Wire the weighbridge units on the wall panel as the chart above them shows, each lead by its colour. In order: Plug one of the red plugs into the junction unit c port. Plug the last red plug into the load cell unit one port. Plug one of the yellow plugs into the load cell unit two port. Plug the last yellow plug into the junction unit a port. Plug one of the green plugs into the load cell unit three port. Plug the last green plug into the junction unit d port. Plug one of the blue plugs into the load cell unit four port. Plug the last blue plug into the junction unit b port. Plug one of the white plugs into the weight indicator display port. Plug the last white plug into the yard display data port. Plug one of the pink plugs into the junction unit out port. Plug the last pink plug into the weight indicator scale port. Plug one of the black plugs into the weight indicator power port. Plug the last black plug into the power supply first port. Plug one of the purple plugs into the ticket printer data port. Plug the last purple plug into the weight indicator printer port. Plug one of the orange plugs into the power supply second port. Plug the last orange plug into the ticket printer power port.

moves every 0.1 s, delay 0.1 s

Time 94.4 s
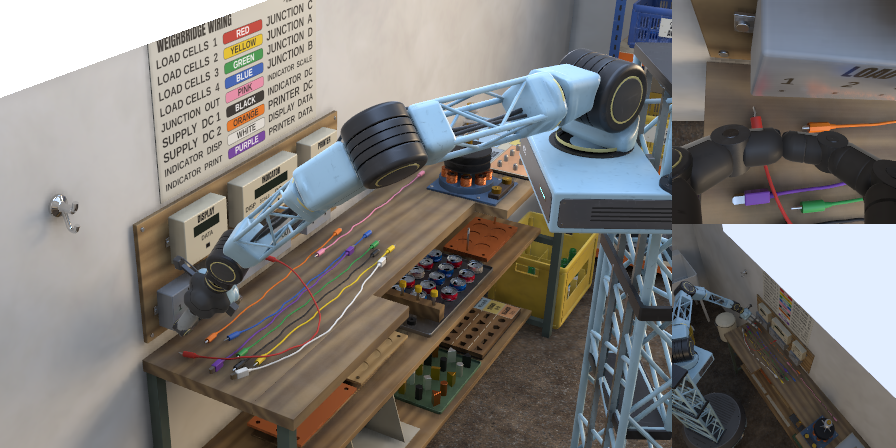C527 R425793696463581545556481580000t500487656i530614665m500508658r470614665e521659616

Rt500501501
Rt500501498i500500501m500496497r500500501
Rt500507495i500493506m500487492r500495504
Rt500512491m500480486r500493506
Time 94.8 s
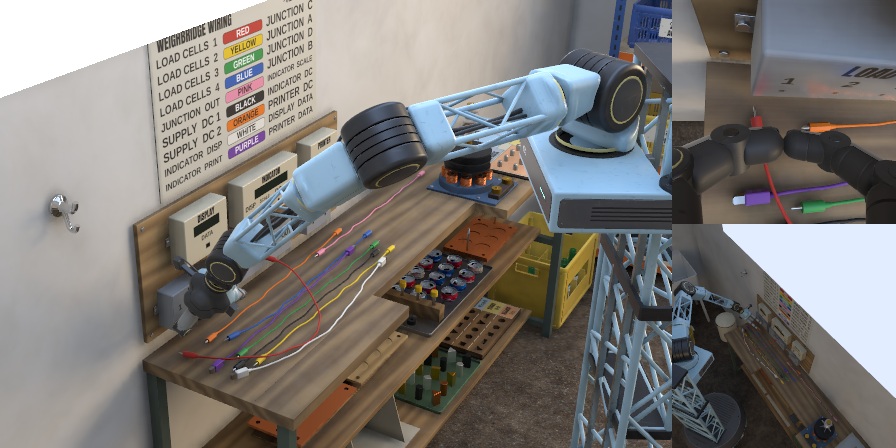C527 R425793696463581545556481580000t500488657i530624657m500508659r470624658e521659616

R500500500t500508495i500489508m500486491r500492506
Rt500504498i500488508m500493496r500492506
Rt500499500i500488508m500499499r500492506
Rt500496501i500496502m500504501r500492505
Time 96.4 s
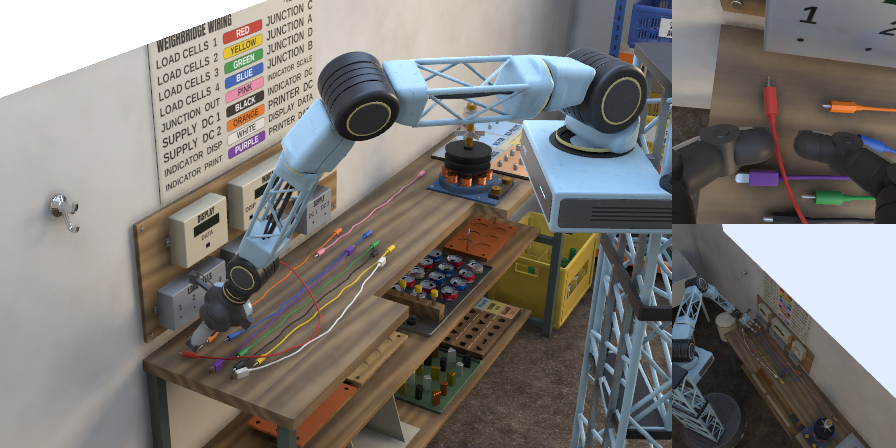C527 R429803692456584534549491587016t500480657i530624657m500519660r470623658e510645637

R492516505499499500500t500499500r500501500
R496507503m500499500r500500501
Rt500501500r500500501
hold
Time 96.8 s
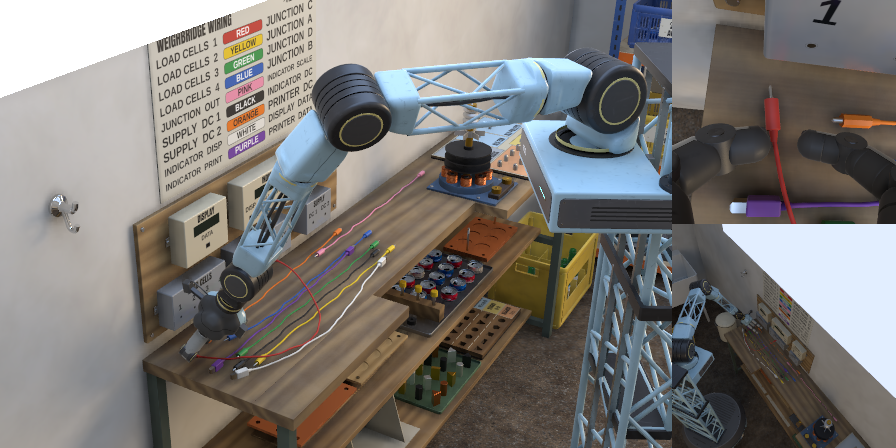C527 R426809694456584533548491587019t500478657i530624657m500520660r470625657e508652642

Rm500499500
R499501500t500502500m500498500
R496505500500498500500i500499501m500497499
R493510499501496500500t500504499i500495505m500493497r500497502
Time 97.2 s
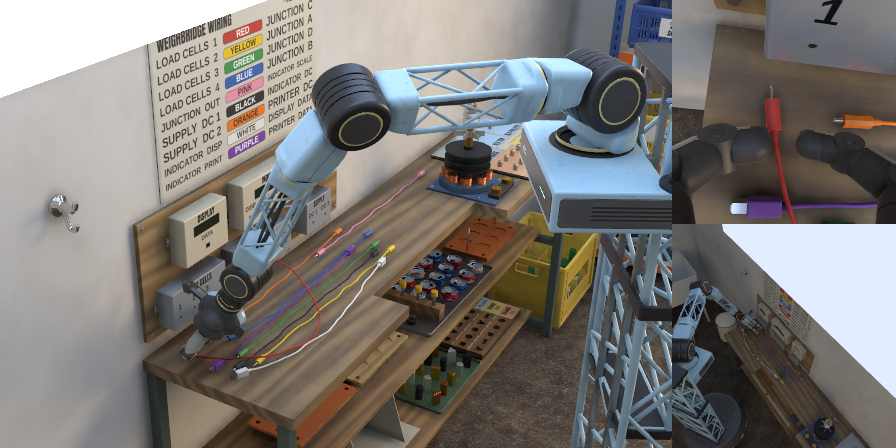C527 R426809694456584532548492587016t500479658i530624657m500518660r470624658e508652642

R493512500t500501500i500501500m500498499r500501499
R496512500500498501500m500501501r500503498
R499510500t500499501r500503497
R500510500r500502498
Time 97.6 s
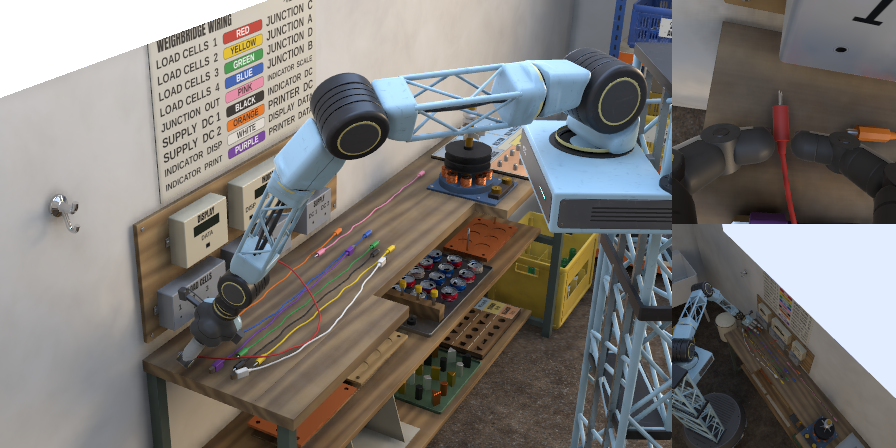C527 R424813694455583532544490589012t500481658i530624658m500516659r470625656e507656644

Rr500499501
R501504499m500501500
Rr500495504
hold
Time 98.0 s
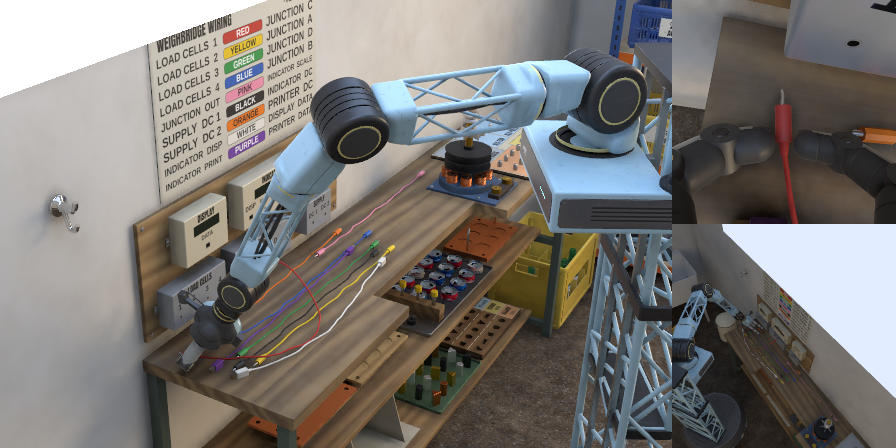C527 R423815694455583532544490589013t500481658i530624658m500517660r470629653e507658644

Rt500499500r500494505
Rr500496504
Rr500497503
Rr500495505
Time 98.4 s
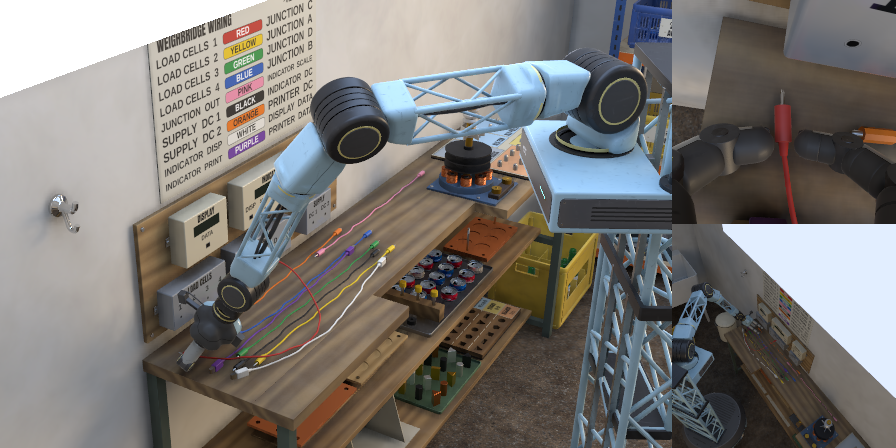C527 R423815694455583532544490589014t500480657i530624658m500518660r470628653e507658644

R501502500t500499501
Rr500494506
Rr500493507
Rr500492508
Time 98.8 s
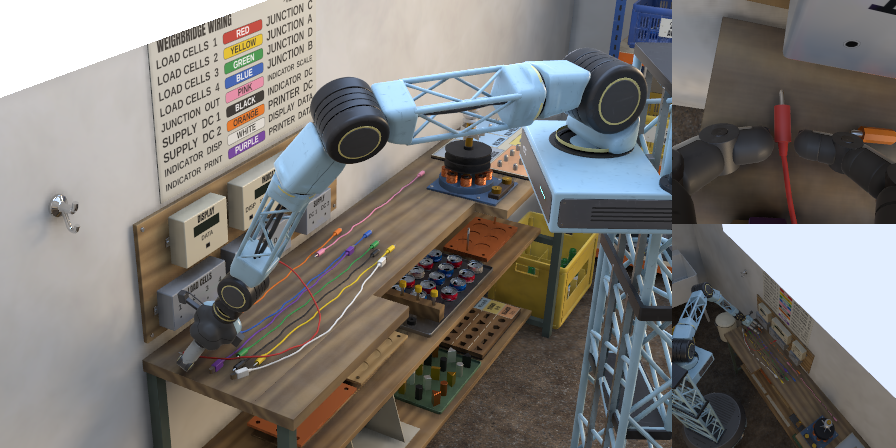C527 R423815694455583532544490589014t500480658i530624658m500518660r470628654e507658644

Rr500492507
Rr500494505
Rt500503500m500497500r500496503
Rt500505500m500495500r500498501
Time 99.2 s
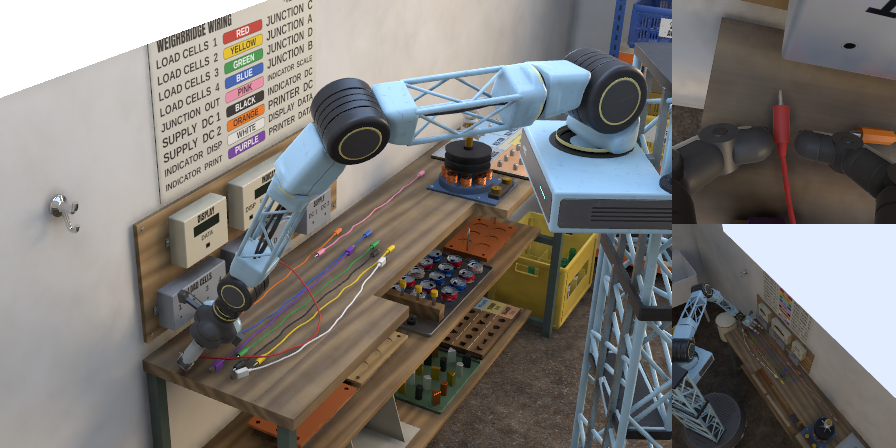C527 R423814694455583532544489589015t500480658i530624658m500518660r470626656e507659643

Rm500495500r500499501
Rt500505500m500495500
Rt500500499m500498499
Rt500501498i500499501m500495497r500495505
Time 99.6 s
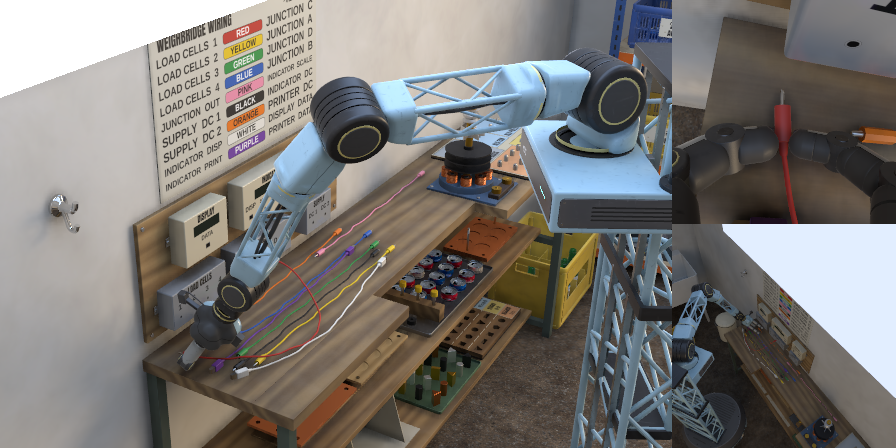C527 R423815694455583532544490589007t500484658i530624658m500514661r470628653e507658644

Rt500503498i500498502m500493497r500493506
Ri500497503m500495498
Ri500497503m500495498r500493506
Rt500505498i500497503m500494497r500493506
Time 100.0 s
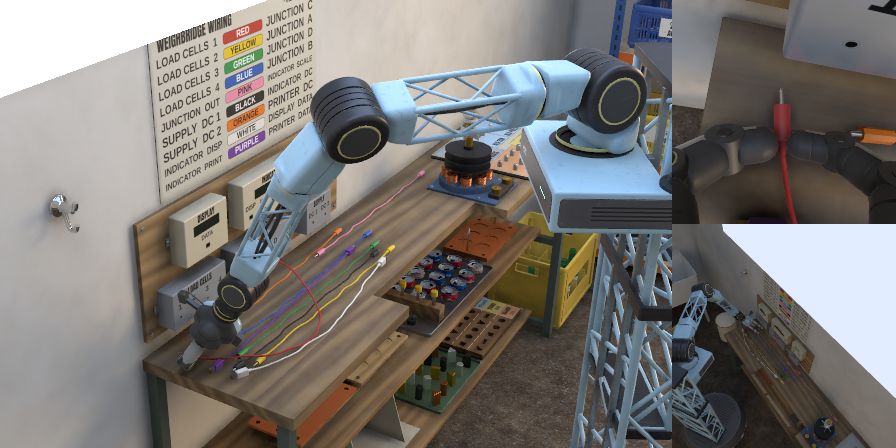C527 R423815694455583532544490589006t500483658i530622660m500512660r470626655e507658644

Ri500497502m500493496
Rt500506497i500497502m500492496r500493506
Ri500497502m500491496
Rt500507496i500494504m500490495r500493506
